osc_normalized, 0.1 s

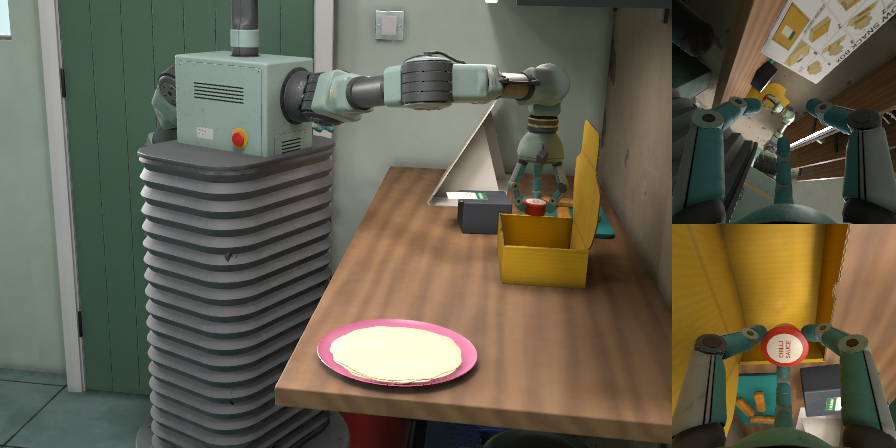R 146 -673 119, 0 0 -100, 11 99 0, 45, tips 0 -31 146, 27 15 146, -27 15 146. L 376 35 146, 10 -98 -14, 93 5 35, 58, tips 0 37 146, 32 -19 146, -32 -19 147. Base. Camera -1483 -1308 558, 79 55 -28, 57 -82 2

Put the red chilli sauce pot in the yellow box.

[-0.120, -0.070, -0.012, -0.005, -0.001, 0.009, 0.57, 0.000, 0.000, 0.000, 0.000, 0.000, 0.000, 0.000, 0.000, 0.000, 0.000, 0.000, 0.000, 0.000, 0.000, 0.000, 0.18, 0.000, 0.000, 0.000, 0.000, 0.000, 0.000, 0.000, 0.000, 0.000, 0.000, 0.000, 0.000]
